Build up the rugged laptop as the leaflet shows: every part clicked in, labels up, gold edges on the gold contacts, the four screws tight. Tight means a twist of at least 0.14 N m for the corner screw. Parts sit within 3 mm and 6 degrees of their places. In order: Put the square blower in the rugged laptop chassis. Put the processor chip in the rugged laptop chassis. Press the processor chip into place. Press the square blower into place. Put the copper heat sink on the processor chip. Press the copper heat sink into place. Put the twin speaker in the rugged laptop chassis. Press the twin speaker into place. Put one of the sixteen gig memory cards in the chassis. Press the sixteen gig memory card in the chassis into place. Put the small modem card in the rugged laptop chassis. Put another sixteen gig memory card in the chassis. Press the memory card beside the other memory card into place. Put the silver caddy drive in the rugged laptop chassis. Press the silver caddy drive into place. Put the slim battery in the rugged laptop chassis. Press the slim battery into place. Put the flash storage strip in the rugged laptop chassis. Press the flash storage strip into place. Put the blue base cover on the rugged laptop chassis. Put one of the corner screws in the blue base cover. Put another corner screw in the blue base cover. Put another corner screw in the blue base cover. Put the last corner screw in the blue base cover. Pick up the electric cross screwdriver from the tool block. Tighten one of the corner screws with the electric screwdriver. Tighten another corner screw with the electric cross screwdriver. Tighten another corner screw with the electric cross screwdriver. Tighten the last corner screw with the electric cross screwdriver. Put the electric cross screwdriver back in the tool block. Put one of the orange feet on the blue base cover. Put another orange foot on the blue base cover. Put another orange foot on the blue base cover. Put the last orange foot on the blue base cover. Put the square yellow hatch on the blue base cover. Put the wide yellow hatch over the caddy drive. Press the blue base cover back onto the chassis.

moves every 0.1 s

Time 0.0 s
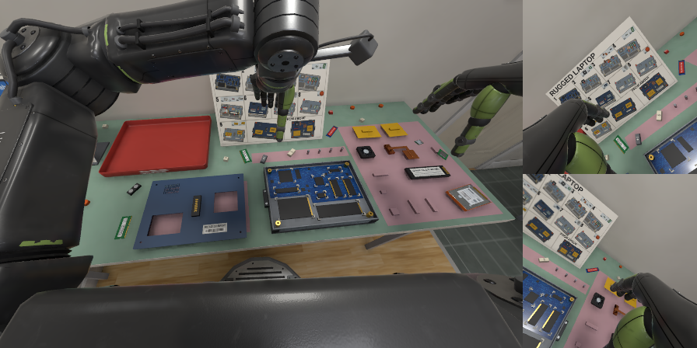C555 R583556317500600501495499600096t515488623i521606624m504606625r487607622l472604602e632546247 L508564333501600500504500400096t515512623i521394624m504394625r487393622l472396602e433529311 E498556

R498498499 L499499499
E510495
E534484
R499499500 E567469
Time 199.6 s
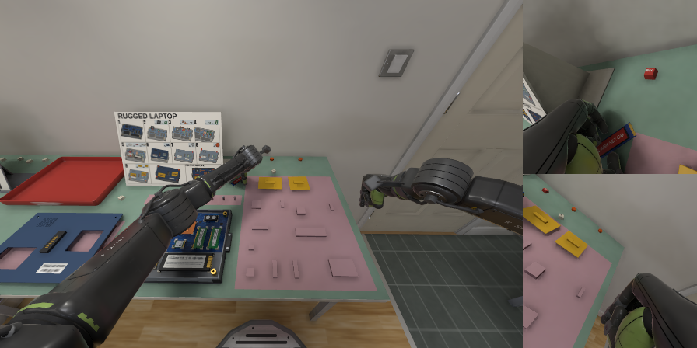C542 R573603332499600500499500600000t521544580i517546624m506543575r490541566l477539559e630555254 L473635389500600501572500431016t517475606i517431607m506457574r490460566l479461559e448581308 E500542

Lt501495500i501504501
hold
Li500504501
Li500505500
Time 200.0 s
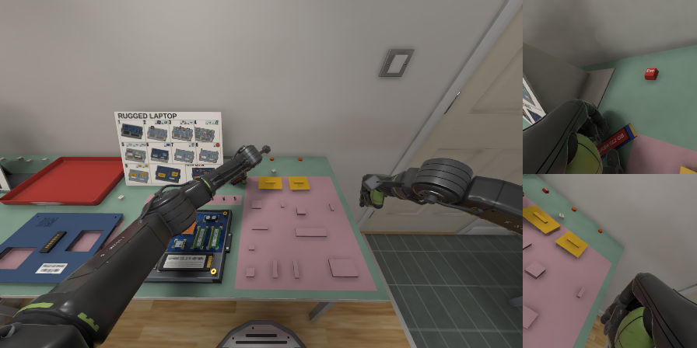C542 R573603332499600500499500600000t521544580i517546624m506543575r490541566l477539559e630555254 L473635390500600501572500431010t518471606i518434607m506457574r490460566l479461559e448581308 E500542

L500502498
Lt500503500i501505500
Lt500502500i500500501
L500501498t500499500i500501500m500500499r500500499
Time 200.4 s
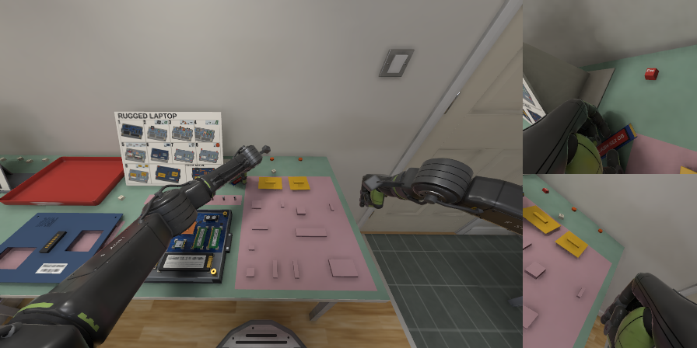C542 R573603332499600500499500600000t521544580i517546624m506543575r490541566l477539559e631555254 L473635390500600501572500431009t518472606i518438607m506457574r490460566l479461559e448581308 E500542

L500501498t500496499i500503499m500500497r500500497l500500497
hold
Lt500497499m500500497r500500497l501500497
Lm500500497r500500497l501499498
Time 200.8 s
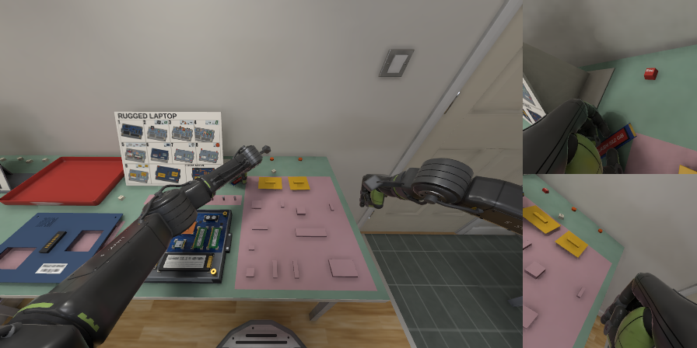C542 R573603332499600500499500600000t521544580i517546624m506543575r490541566l477539559e630555254 L473635389500600501572500431008t517470606i518437607m506456571r490460562l479461556e448581308 E500542

Lm500500497l501499498
Lm500500497r500500497l500500498
Lm500500497l500500498
L499499499
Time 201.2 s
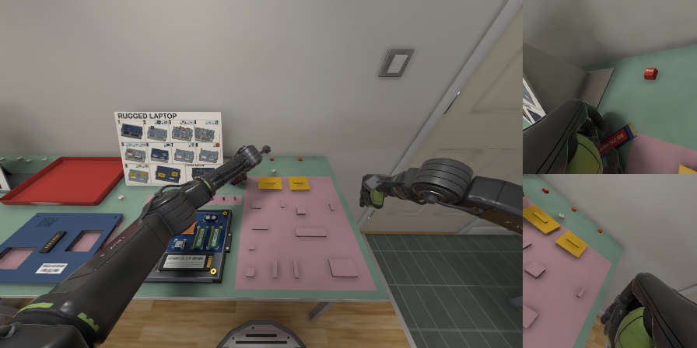C542 R573603332499600500499500600000t521544580i517546624m506543575r490541566l477539559e630555254 L473635389500600501572500431008t517470606i518437607m506456567r490460559l479460553e448581308 E500542

L499500499m500500497r500499498l500499499
hold
L499500498
L498498498m500499500r499498499l500499499
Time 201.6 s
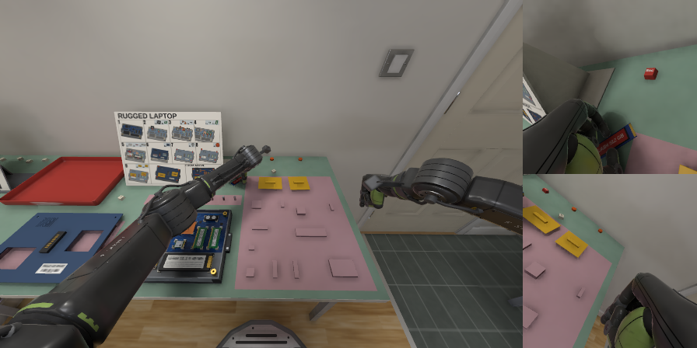C542 R573603332499600500499500600000t521544580i517546624m506543575r490541566l477539559e630555254 L473635389500600501572500431008t517470606i518437607m506456564r490459558l478459553e447581308 E500542

L498496499500501500500
L499490499500502500500t501497498i501504499m500499500
L499482499500504500500t500497499i500503499
L498474492500506500500
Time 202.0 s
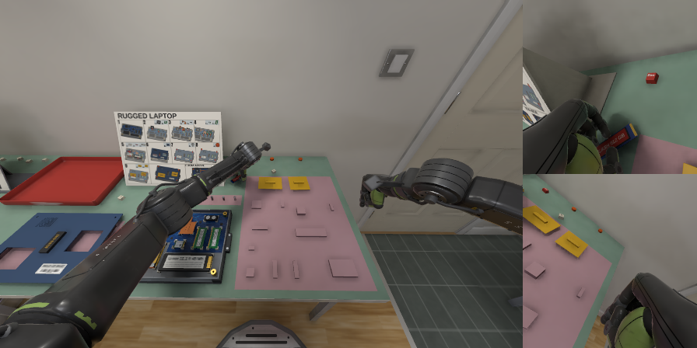C542 R573603332499600500499500600000t521544580i517546624m506543575r490541566l477539559e630554254 L473630389500600500569500428006t518468606i518439607m506455565r490457557l478458552e445580308 E500542

L495468480500509499500i501504499
L491473467499511499500
L487486455499512500500e450509488
L481496450499512500500
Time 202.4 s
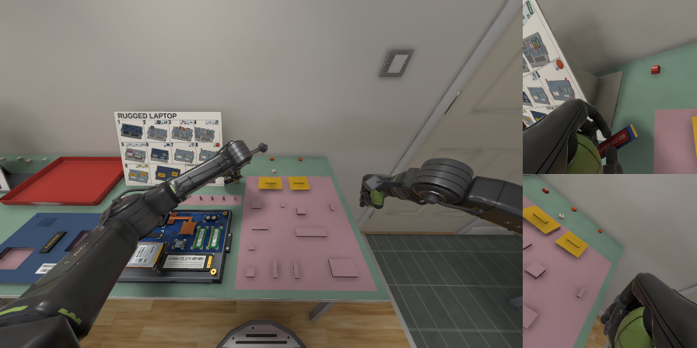C542 R573603332499600500499500600000t521544580i517546624m506543575r490541566l477539559e631554254 L469621374500600501556501417006t518468606i519439608m506455565r490457557l478458552e427583305 E500542

L474500452499511500500
L466500457499511500500
L461500462499512500500
L458500465499512499500
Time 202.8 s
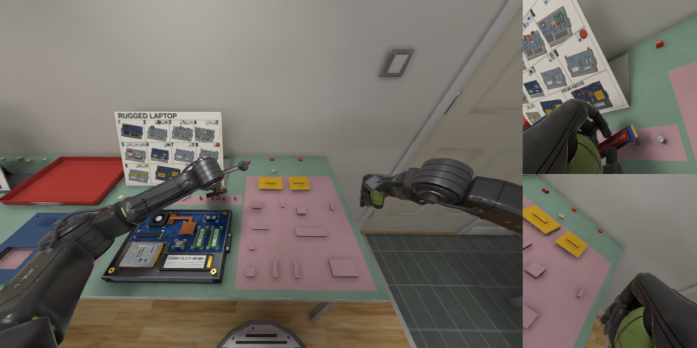C542 R574603332499600500499500600000t521544580i517546624m506543575r490541566l477539559e631555254 L455621356500600501541501409006t518468606i519439608m506455565r490457557l478458552e404586293 E500542

L457500465498511499500
R499499499 L456499466499511500500e451486458
L457499466499511500500e452480454
L457499466499511500500
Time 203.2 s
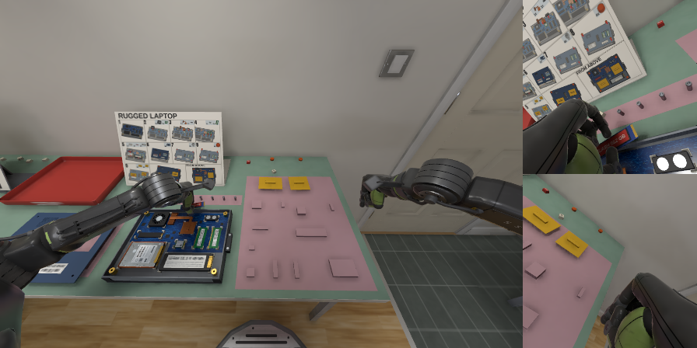C542 R574603332499600500499500600000t521544580i517546624m506543575r490541566l477539559e631554254 L437621342500600500526500403006t518468606i519439608m506455565r490457557l478458552e383581275 E500542

L458500466499511500500
L457499466500511499500
L457499467500511499500
L460502468499511500500
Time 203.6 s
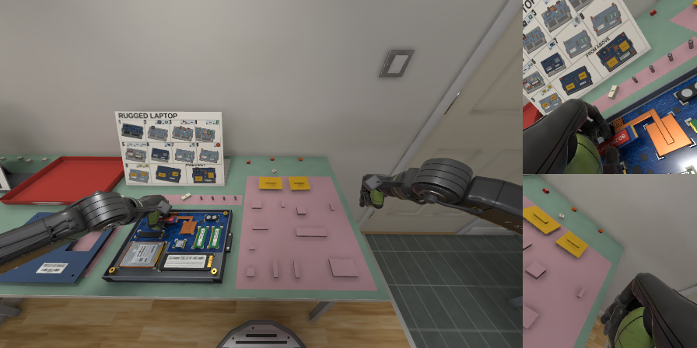C542 R574603332499600500499500600000t521544580i517546624m506543575r490541566l477539559e631555255 L418621328500600500509500400006t518468606i519439608m506455565r490457557l478458552e368567251 E500542

L464507471499510500500
L474508479500507499500
L487505490
L497501498500501500500
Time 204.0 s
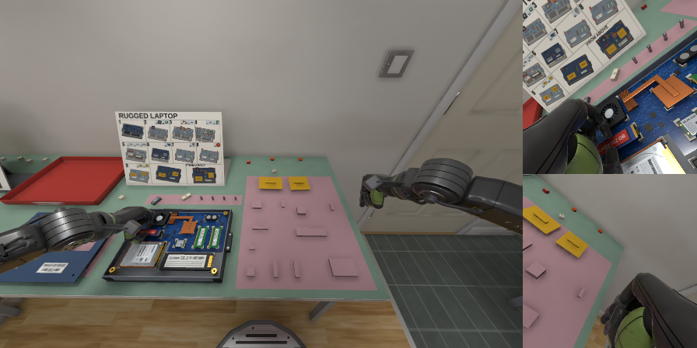C542 R574602332500600500499500600000t521544580i517546624m506543575r490541566l477539559e631555255 L410624320501600500500500400006t518468606i519439608m506455565r490457557l478458552e365554237 E500542

hold
hold
L500502501500499500500
L499505501500498500500
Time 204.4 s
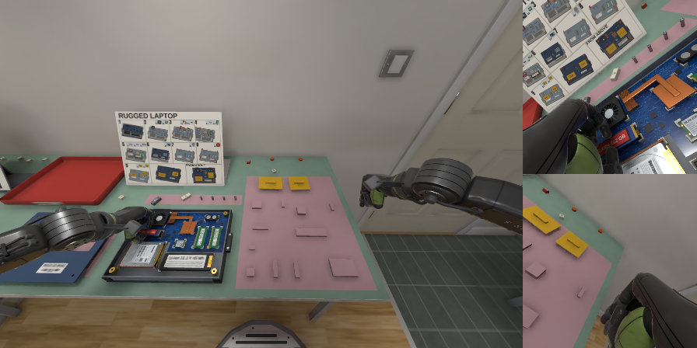C542 R574602332500600500499500600000t521544580i517546624m506543575r490541566l477539559e631555255 L409625321500600500501500400006t518468606i519439608m506455565r490457557l478458552e365554237 E500542

L499506501
L499505501500499500500
L500503500
hold
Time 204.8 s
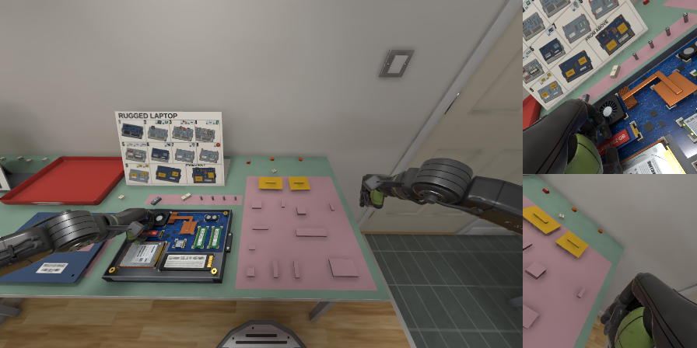C542 R574602332500600500499500600000t521544580i517546624m506543575r490541566l477539559e631555255 L409627321500600500502500400006t518468606i519439608m506455565r490457557l478458552e365555238 E500542

hold
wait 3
L501500501
hold
hold
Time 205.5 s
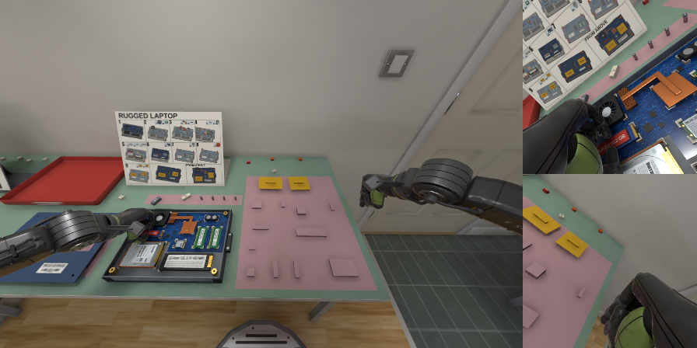C542 R574602332500600500499500600000t521544580i517546624m506543575r490541566l477539559e631555255 L409627321500600500502500400006t518468606i519439608m506455565r490457557l478458552e365556238 E500542

L500499500
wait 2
L501501499
L501502499
L500503499
L500503499
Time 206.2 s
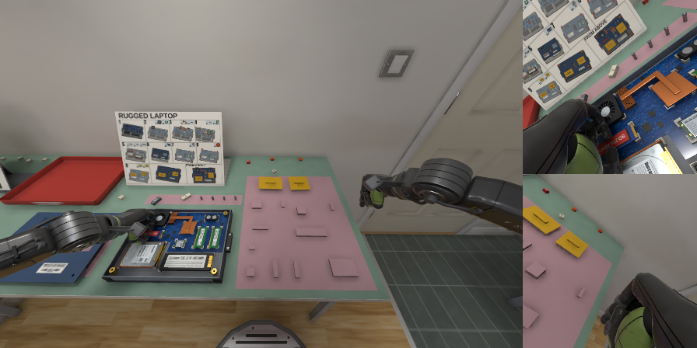C542 R574602332500600500499500600000t521544580i517546624m506543575r490541566l477539559e631555255 L410628321500600500502500400006t518468606i519439608m506455565r490457557l478458552e365556238 E500542

L500504499
hold
L500504499
hold
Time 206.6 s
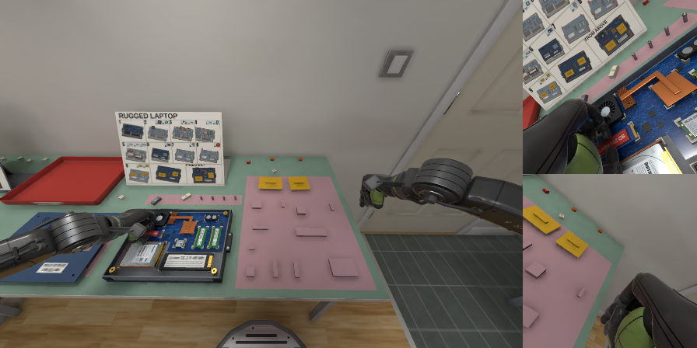C542 R574602332500600500499500600000t521544580i517546624m506543575r490541566l477539559e631555255 L409628322500600501502501400006t518468606i519440607m506455565r490457557l478458552e365556239 E500542

hold
L500501500499500500500t500498499i500502499
L500501499t500500499i500499500
Lt500502500i500498500
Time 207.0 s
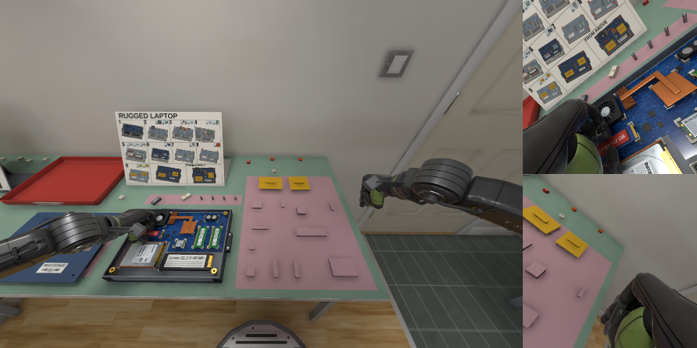C542 R574602332500600500499500600000t521544580i517546624m506543575r490541566l477539559e631555255 L410628321500600501502501400006t518468606i519439607m506455565r490457557l478458552e365556238 E500542

L500500499t500505500i500495500
L500496500t500507500i499492500m500501502r500500502l500500502
L500492499t499507501i498491501m500501505r500502503l500502504
L501485496i499496500m500501507r500501503l500501503
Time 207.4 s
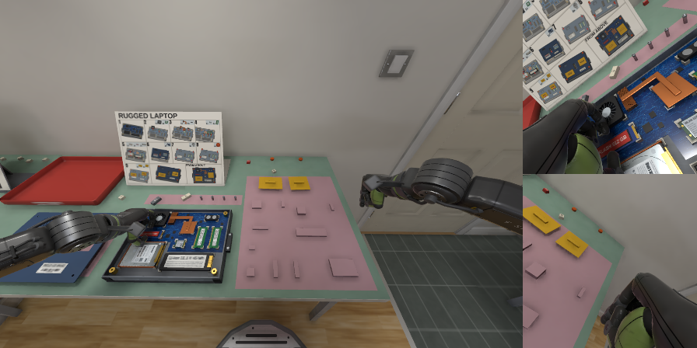C542 R574602332500600500499500600000t521544580i517546624m506543575r490541566l477539559e631555255 L410626321500600500502500400016t517475606i518432607m506456567r490458559l478459554e365555238 E500542

L502481493t500501500m500500506l501502504
L502486494t500499500i500501500m500500504r501502504l501501504
Lm500500503l501501503
L500499500499500500500r500501503
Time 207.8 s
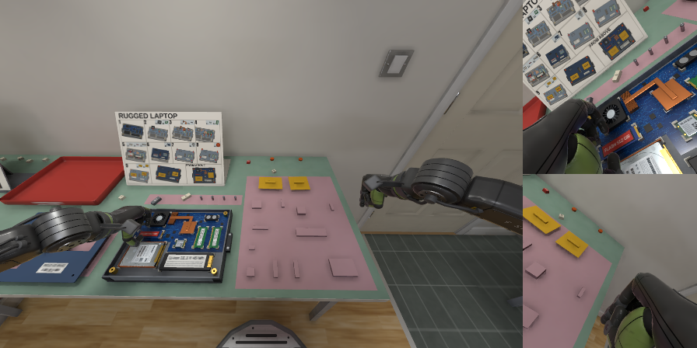C542 R574602332500600500499500600000t521544580i517546624m506543575r490541566l477539559e631555255 L410621319500600500502500400017t517476607i517431607m506457573r491461563l479461559e365553236 E500542

Lr500500502l500500501
hold
Li500499500
Lt513495503i499491505m499500505r500500502
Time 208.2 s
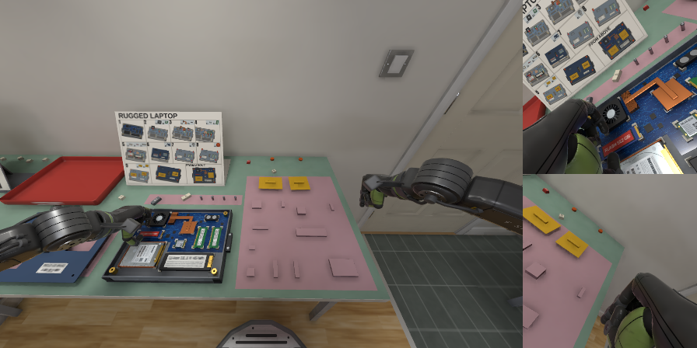C542 R574602332500600500499500600000t521544580i517546624m506543575r490541566l477539559e631555255 L410621319500600499502499400016t517475607i517430608m506457574r491461565l478461559e365553236 E500542

Lt536477500i500469510m498489531r499500516l500501506
Lt547457489i504444501m497446551r496474548l496492530
Lt536444474i508444489m498403528r493423547l487456544
Lt507443467i508463484m500404493r493402516l480426524
